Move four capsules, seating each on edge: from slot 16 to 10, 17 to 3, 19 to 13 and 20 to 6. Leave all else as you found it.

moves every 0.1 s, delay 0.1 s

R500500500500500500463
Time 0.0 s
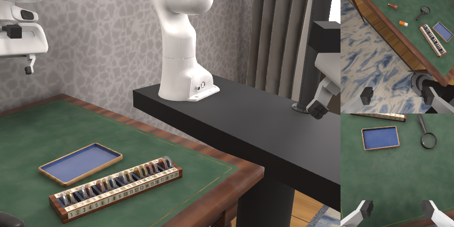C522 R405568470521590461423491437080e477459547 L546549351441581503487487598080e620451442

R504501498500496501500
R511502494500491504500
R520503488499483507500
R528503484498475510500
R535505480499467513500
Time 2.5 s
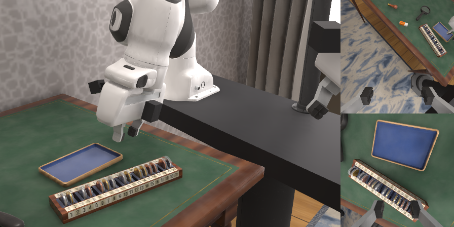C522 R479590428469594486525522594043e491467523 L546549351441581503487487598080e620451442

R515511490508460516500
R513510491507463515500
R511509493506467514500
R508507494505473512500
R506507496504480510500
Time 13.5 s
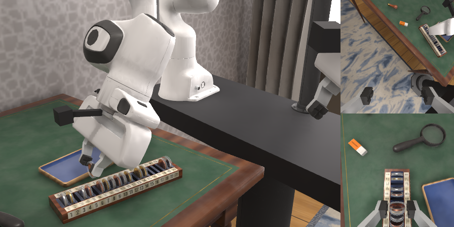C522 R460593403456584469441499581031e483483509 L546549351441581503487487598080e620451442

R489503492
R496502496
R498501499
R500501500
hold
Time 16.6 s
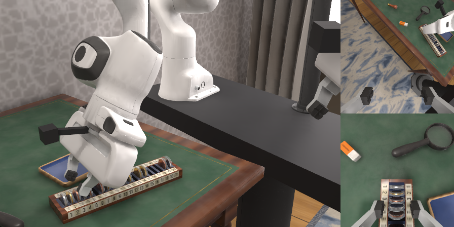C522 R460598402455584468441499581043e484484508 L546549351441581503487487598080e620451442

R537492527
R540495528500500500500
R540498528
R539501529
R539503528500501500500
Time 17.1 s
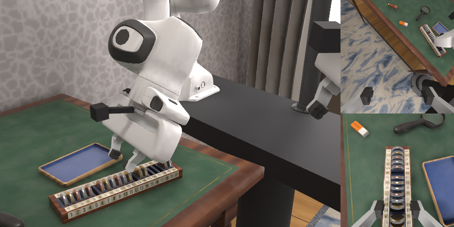C522 R480595417455583467441500580043e493473515 L546549351441581503487487598080e620451442

R534505524
R526505519
R516506512
R508505505
R503503502
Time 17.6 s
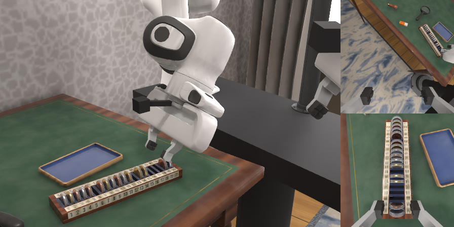C522 R494597427455583467441500581043e498470517 L546549351441581503487487598080e620451442

R501501501
hold
hold
R500508500
R500515500
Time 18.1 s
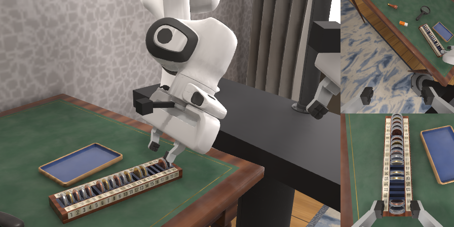C522 R495599428455583468441500581043e498471516 L546549351441581503487487598080e620451442

R500514500
R500508499
hold
R500502501
hold
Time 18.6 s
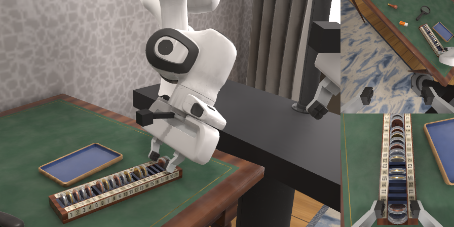C522 R495603428455583468441500581043e498473514 L546549351441581503487487598080e620451442

R500500500
R500500500500500500485
R500500500
hold
hold
R500500500500500500494
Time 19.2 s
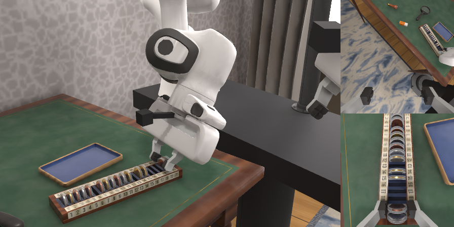C522 R495603428455583468441500581031e498473514 L546549351441581503487487598080e620451442

R500497500
R500494500
R500491500
R500490500
R500487499
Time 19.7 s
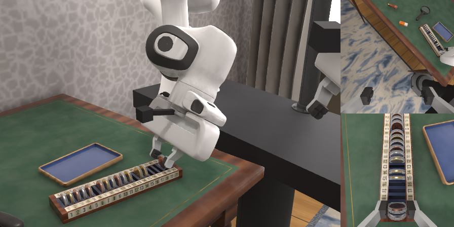C522 R495600428455583468441500581031e498471516 L546549351441581503487487598080e620451442

R499486499
R498485499
R496487498
R487490490
R476495483
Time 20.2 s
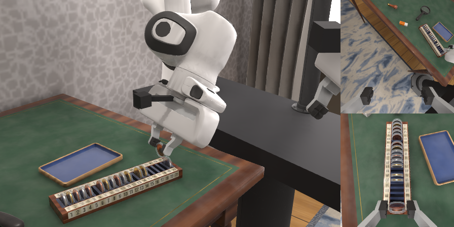C522 R493593427455583468441500581031e497468519 L546549351441581503487487598080e620451442

R471501480
R473504481
R481505487
R490504493
hold
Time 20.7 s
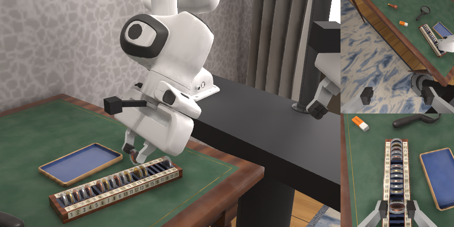C522 R480594418455584468442500581031e493473515 L546549351441581503487487598080e620451442

hold
hold
R500500500
R500501500
R500504500
R500507500
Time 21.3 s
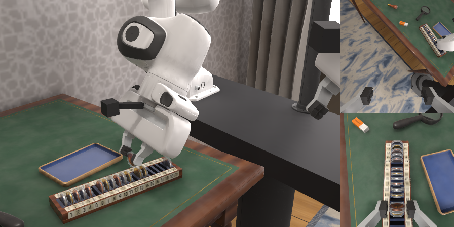C522 R480594417455583468441500581031e492474515 L546549351441581503487487598080e620451442

R500509500
R500510500
R500509500
R500507500
R500505500
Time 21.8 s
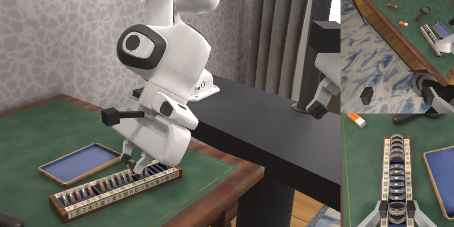C522 R480599417455583468441500581031e492476512 L546549351441581503487487598080e620451442

R500505500
R500506500
R500507500
R500506500
R500504500
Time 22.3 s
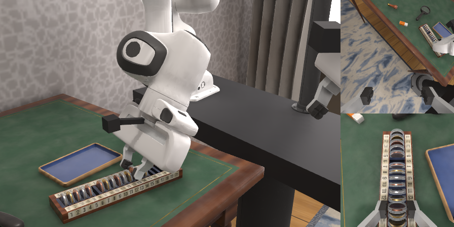C522 R480603417455583468441500581031e492478510 L546549351441581503487487598080e620451442

hold
hold
R500501500500500500512
hold
hold
hold
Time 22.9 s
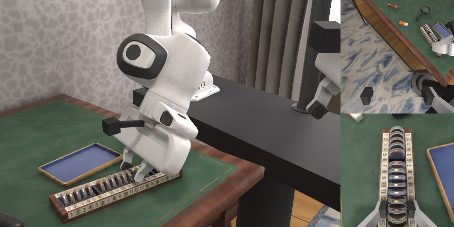C522 R480603417455583468441500581042e492478510 L546549351441581503487487598080e620451442

hold
hold
R500498500
R501492501
R504484503
R516480511
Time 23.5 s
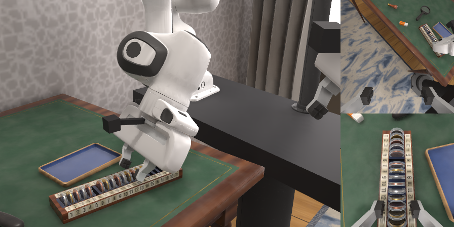C522 R481600418455583467441500581043e492476512 L546549351441581503487487598080e620451442

R529483521
R536493525
R533504523
R521508516
R510505507
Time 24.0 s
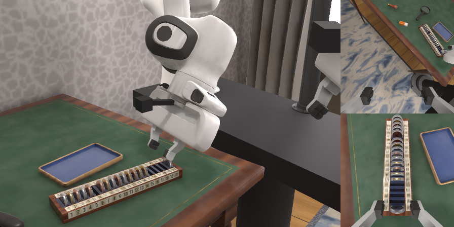C522 R496597429455583467441500581043e499469518 L546549351441581503487487598080e620451442

R503503502
hold
hold
hold
R500507500
R500514500
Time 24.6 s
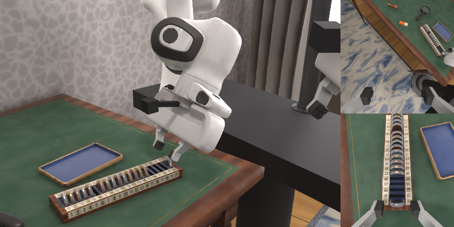C522 R497598429455583468441500581043e499470517 L546549351441581503487487598080e620451442

R500514500
R500508500
R500504500
hold
hold
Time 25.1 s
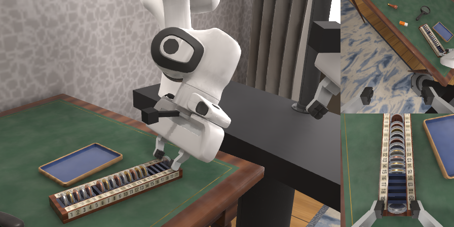C522 R497603429455583468441500581043e499473514 L546549351441581503487487598080e620451442

hold
R500500500500500500485
hold
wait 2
R500500500500500500494
hold
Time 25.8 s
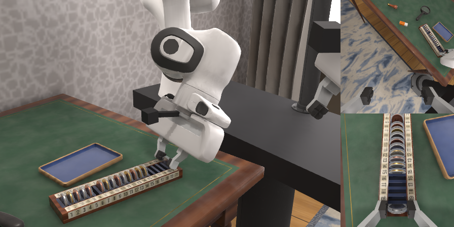C522 R497603429455583468441500581031e499473514 L546549351441581503487487598080e620451442

R500498500
R500496500
R500493500
R500491500
R500488500
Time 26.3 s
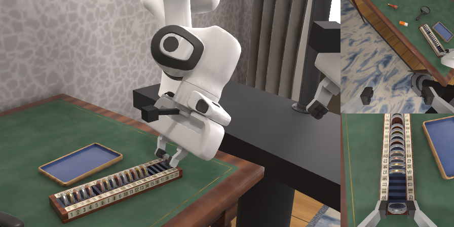C522 R497601429455583468441500581031e499471516 L546549351441581503487487598080e620451442

R500486501
R499485500
R498486498
R493489494
R485494490
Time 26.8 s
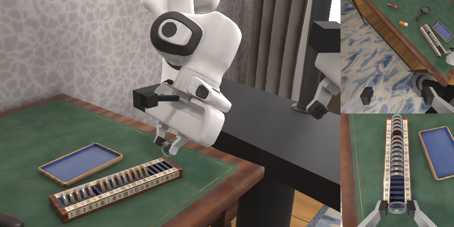C522 R496593429455583468441500581031e499467520 L546549351441581503487487598080e620451442

R477497484
R470498478
R467499476
R466500476
R465501476
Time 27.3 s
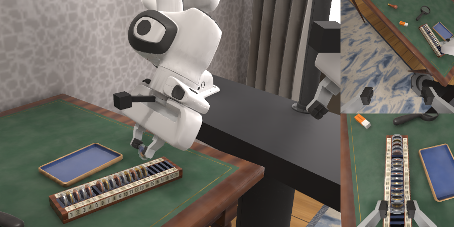C522 R482592418455584468441499581031e493472516 L546549351441581503487487598080e620451442

R465502475
R469502478
R475503482
R482503487
R489503492
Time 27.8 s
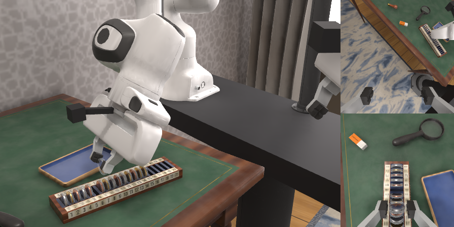C522 R465593406455584468441499581031e486480511 L546549351441581503487487598080e620451442

R495502496
hold
hold
hold
R501503500
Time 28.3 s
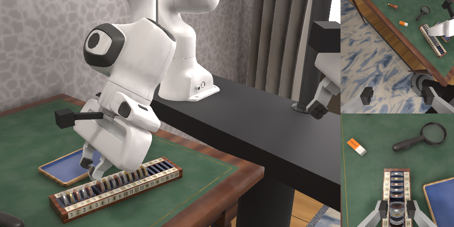C522 R463594405455583468441500581031e485481510 L546549351441581503487487598080e620451442

R500507500501500500500
R500511500
R500511500
R500509500
R500507500
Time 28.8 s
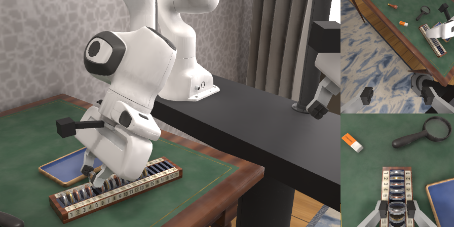C522 R463599405455584469441499581031e485484508 L546549351441581503487487598080e620451442

R500505500
R501505500
R500506500
R500506500
R500505500
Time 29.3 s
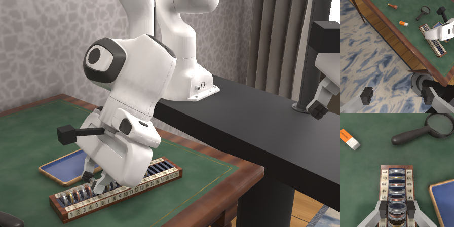C522 R463602405455584468441499581031e485486506 L546549351441581503487487598080e620451442

R501504500
R500503500
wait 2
R500501500500500500540
R500501500500500500540
R500501500500500500540
R500501500500500500540
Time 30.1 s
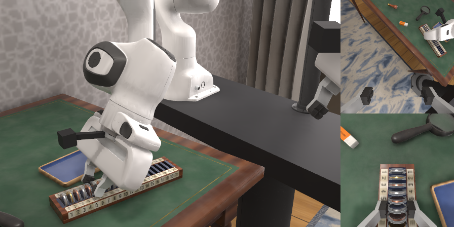C522 R463603405455584468441499581040e485486506 L546549351441581503487487598080e620451442

R500500500500500500530
hold
hold
hold
hold
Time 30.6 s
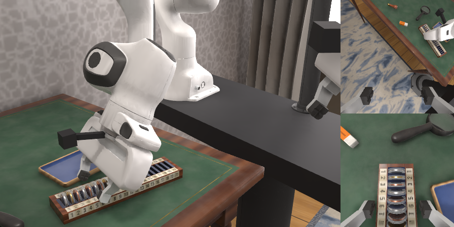C522 R463604405455584468441499581080e485486506 L546549351441581503487487598080e620451442

hold
R500496500
R500490500
R501482501
R503477502
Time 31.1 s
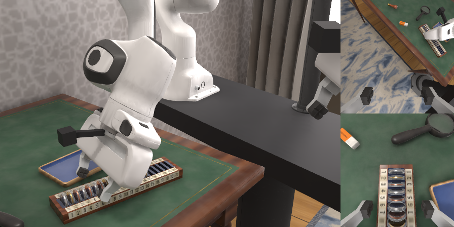C522 R463600405455583468441499581080e485484508 L546549351441581503487487598080e620451442

R509470506
R517464512
R519463514
R517467512
R511475509
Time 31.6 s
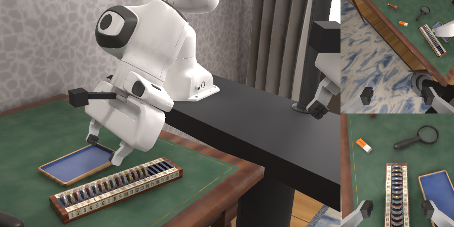C522 R470583410455583468441500581080e490471519 L546549351441581503487487598080e620451441

R507482505500500499500
R504491502
R501497501
hold
hold
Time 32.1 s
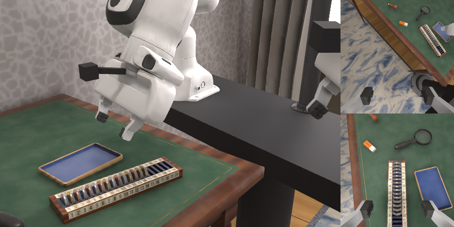C522 R473576412456584468441500581080e491467522 L546549351441581503487487598080e620451442

hold
hold
hold
hold
hold
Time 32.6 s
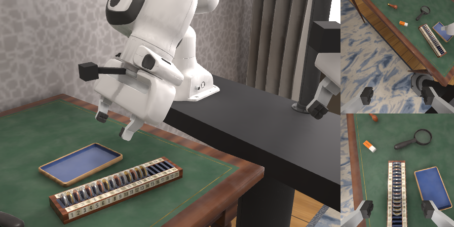C522 R473576412456584468441500581080e491467522 L546549351441581503487487598080e620451442

hold
hold
hold
hold
hold
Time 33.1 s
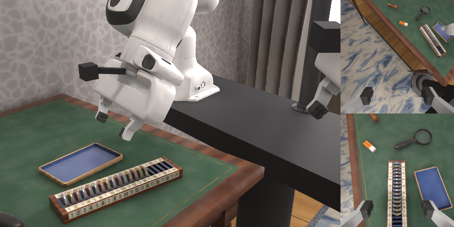C522 R473576412456584468441500581080e491467522 L546549351441581503487487598080e620451442

done
